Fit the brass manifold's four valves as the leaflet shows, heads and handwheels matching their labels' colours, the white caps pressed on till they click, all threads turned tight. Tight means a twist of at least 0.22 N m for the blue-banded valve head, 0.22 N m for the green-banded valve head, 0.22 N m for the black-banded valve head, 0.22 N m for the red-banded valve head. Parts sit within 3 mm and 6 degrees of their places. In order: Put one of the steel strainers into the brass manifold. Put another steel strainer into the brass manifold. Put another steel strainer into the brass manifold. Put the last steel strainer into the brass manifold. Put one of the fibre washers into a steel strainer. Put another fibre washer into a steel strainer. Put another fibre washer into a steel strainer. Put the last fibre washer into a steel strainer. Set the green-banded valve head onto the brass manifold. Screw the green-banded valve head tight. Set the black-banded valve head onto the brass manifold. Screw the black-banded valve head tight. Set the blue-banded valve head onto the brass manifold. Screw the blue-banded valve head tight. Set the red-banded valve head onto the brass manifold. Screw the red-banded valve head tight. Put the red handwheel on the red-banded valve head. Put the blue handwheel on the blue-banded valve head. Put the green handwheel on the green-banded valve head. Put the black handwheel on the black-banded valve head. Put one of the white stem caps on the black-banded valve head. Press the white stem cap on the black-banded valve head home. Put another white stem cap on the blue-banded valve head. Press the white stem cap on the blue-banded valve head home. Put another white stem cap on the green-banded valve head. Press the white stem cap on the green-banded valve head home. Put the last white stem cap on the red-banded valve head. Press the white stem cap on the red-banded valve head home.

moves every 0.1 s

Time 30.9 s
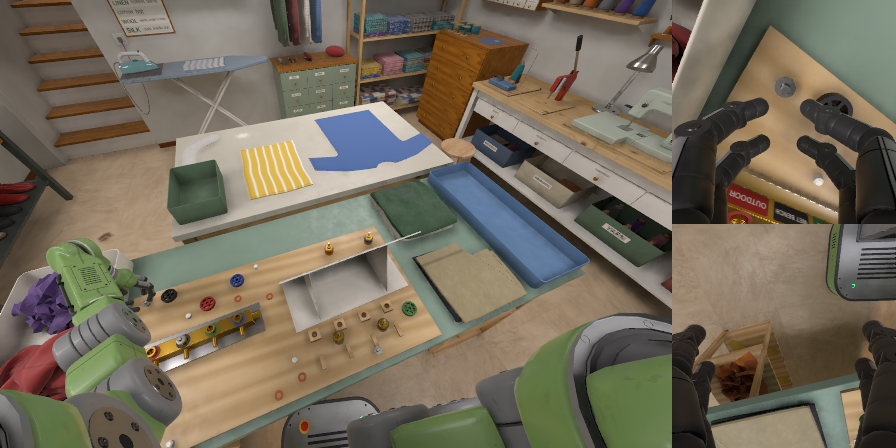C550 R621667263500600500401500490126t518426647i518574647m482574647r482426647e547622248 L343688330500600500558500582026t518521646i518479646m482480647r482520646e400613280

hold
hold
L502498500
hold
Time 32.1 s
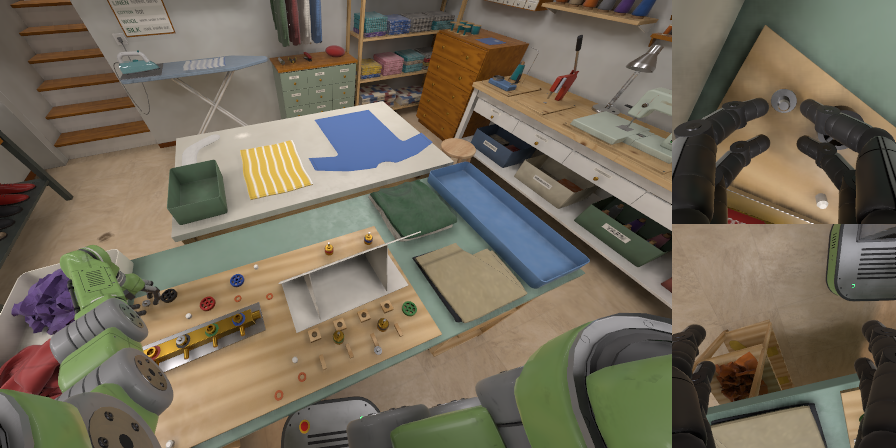C550 R621667263500600500401500490126t518426647i518574647m482574647r482426647e547622248 L342697331500600500557500582026t518521646i518479646m482480647r482520646e398612282

L501505499
hold
hold
Lt500498500i500502500m500503500r500498500
R501500499 Lt500496500i500504500m500505500r500495500
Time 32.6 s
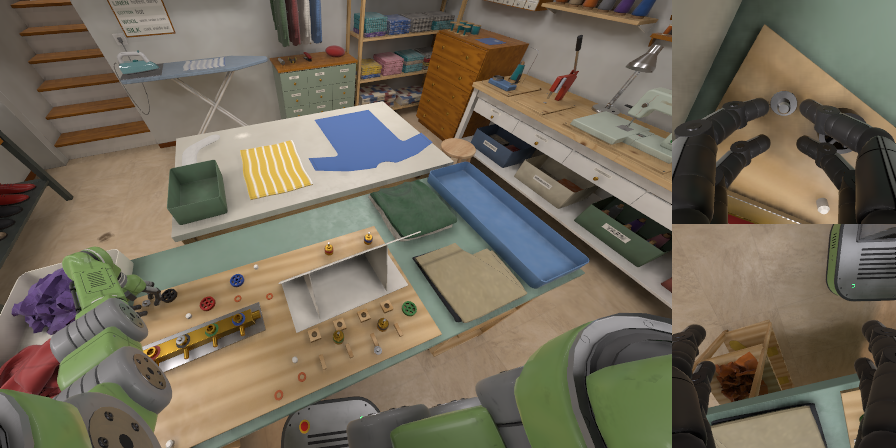C550 R620667263500600500401500490126t518426647i518574647m482574647r482426647e547622248 L342698331500600500557500582024t518520646i518480646m482481647r482519646e398613282

Lt500496500i500504500
Lt500496500i500504500m500505500r500495500
Lt500496500i500504500m500505500r500495500
Lt500496500i500504500m500505500r500495500
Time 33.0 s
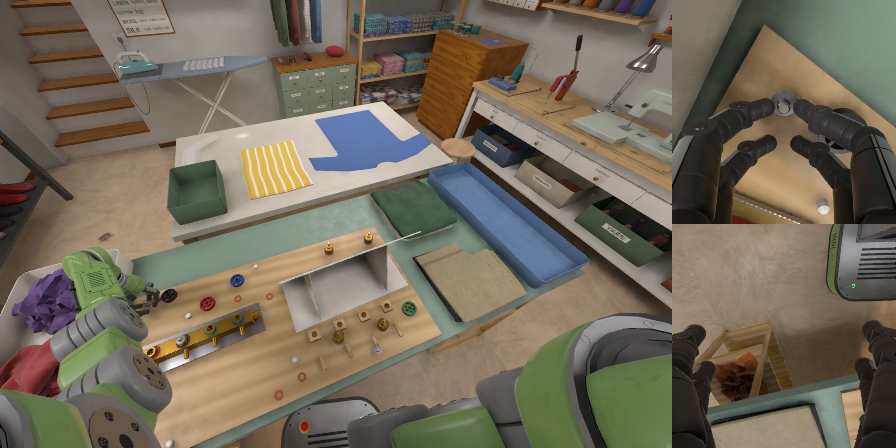C550 R621667263500600500401500490126t518426647i518574647m482574647r482426647e547622248 L342698331500600500557500582013t518514646i518485646m482487647r482513647e398613282

Lt500496500i500504500m500505500r500495500
Lt500496500i500504500m500505500r500495500
Lt500496500i500505500m500505500r500495500
Lt500501500i500500499m500505500r500495500
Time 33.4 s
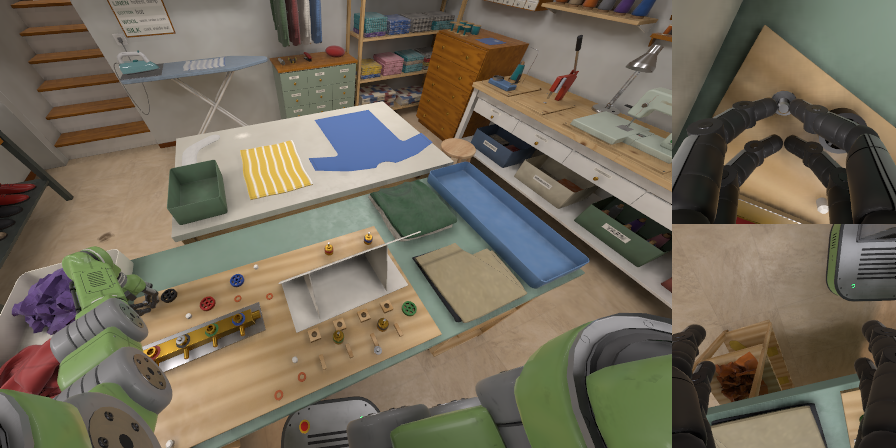C550 R620667263500600500401500490126t518426647i518574647m482574647r482426647e547622249 L342698331500600500557500582009t518511647i518486647m482492647r482508647e398613282

Lt500498499i500504498m500502499r500498499
Lt500494498i500509497m500506497r500494497
L501499499i500509497m500506496
Lt500494498m500506497r500494497
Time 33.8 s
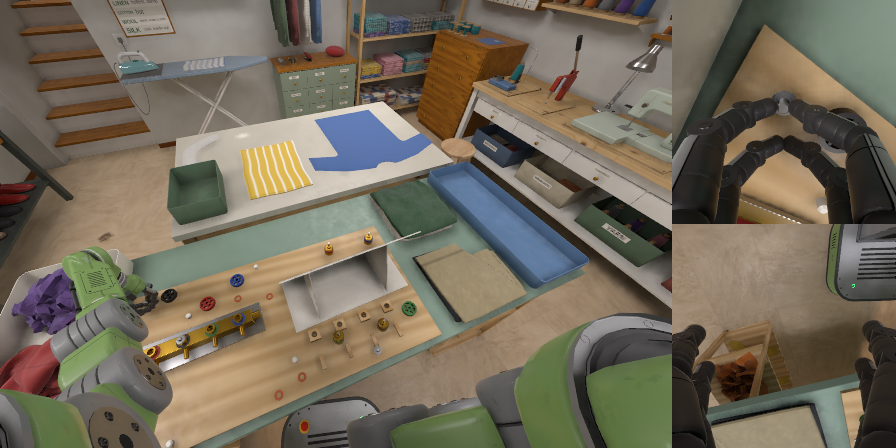C550 R621667263500600500401500490126t518426647i518574647m482574647r482426647e547622248 L342698331500600500557500582008t518511647i518486647m482494646r482506646e398613282

Li500510496
hold
hold
L501495499
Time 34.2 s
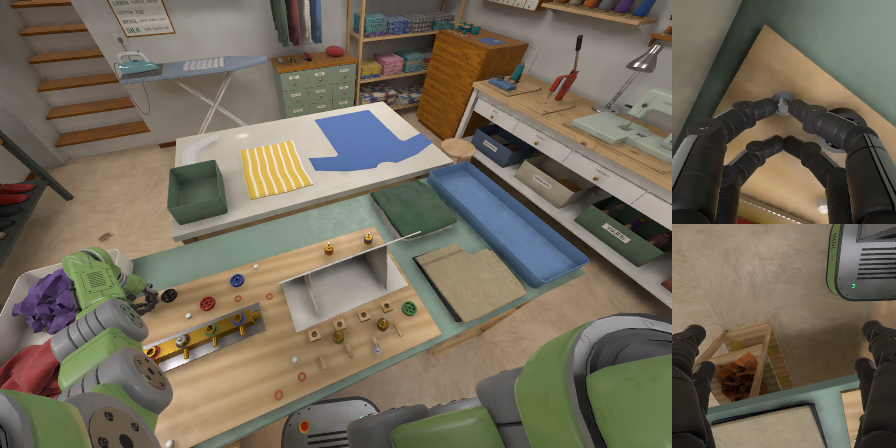C550 R621667263500600500401500490126t518426647i518574647m482574647r482426647e547622248 L342698331500600500557500582008t518510647i518486647m482494646r482506646e398613282

L502490499
L505484499
L512481498
L524481496
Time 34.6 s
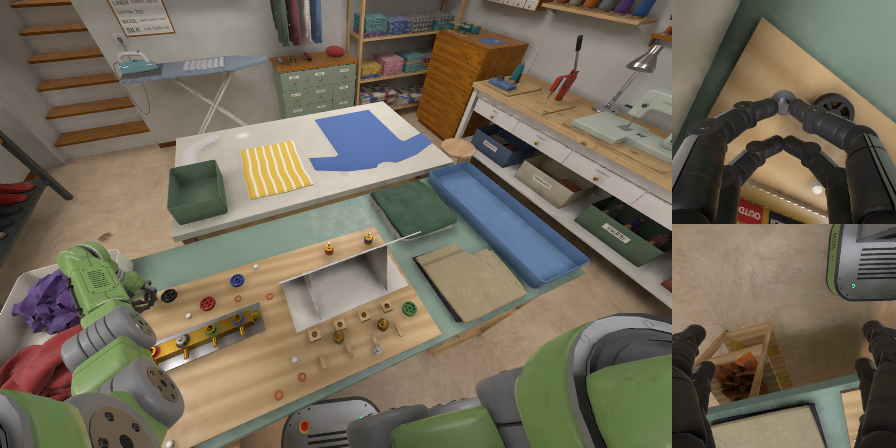C550 R621667263500600500401500490126t518426647i518574647m482574647r482426647e547622248 L346691330500600500557500582007t518510647i518488646m482494646r482506646e402615280

L535484494
L533489494
L524493495
L513497498
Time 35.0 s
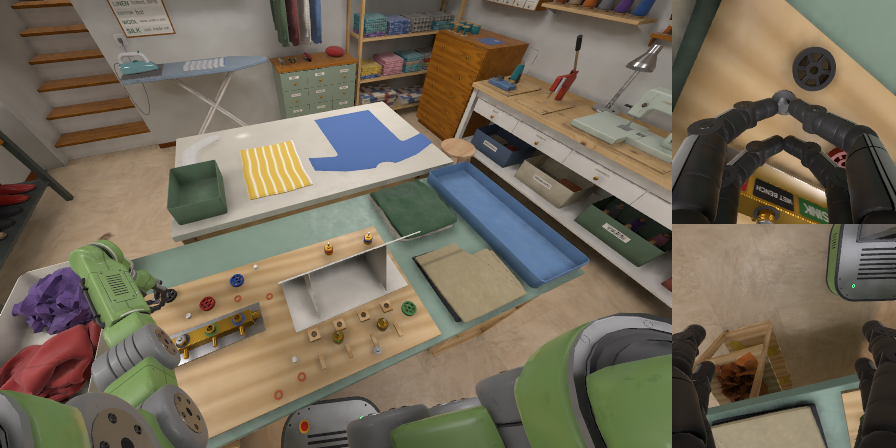C550 R620667263500600500401500490126t518426647i518574647m482574647r482426647e547622249 L357687329499600501558500582007t518510647i518488646m482494646r482506646e412622274

hold
hold
hold
hold
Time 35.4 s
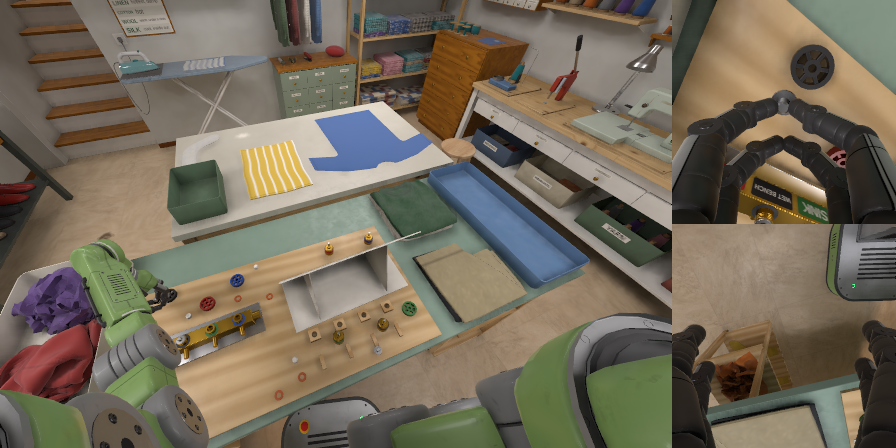C550 R621667263500600500401500490126t518426647i518574647m482574647r482426647e547622248 L358687329500600500558500582007t518510647i518488646m482494646r482506646e413622274

L501499498
L501499498
L501499498
hold
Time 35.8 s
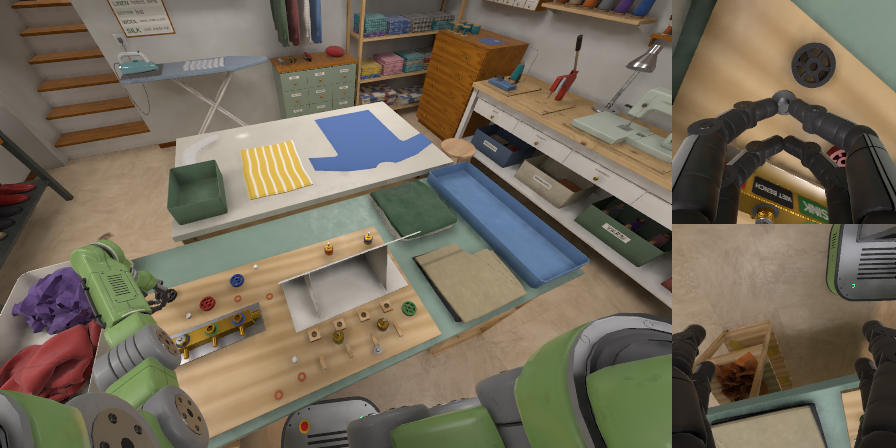C550 R620667263500600500401500490126t518426647i518574647m482574647r482426647e547622249 L358687328500600500557500582007t518510647i518488646m482494646r482506646e413622274

hold
hold
B496501500
B484506499
B470512499
